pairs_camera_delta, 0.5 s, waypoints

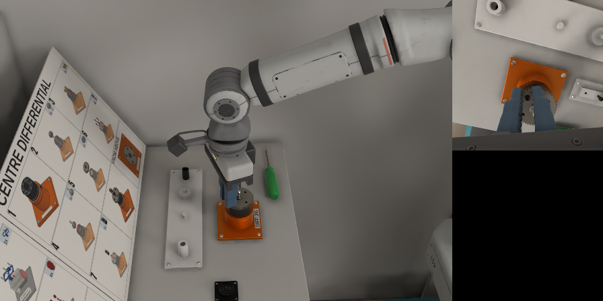R 4 84 990, 1 76 65, -37 -60 71, 12. Base. Camera 794, -2 -76 -65

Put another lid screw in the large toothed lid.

position x=+3 y=-47 z=+13 rotation rx=+0.1 ry=-0.4 rz=-0.9 | base forward=+0 left=+0 turn_left=+0.0
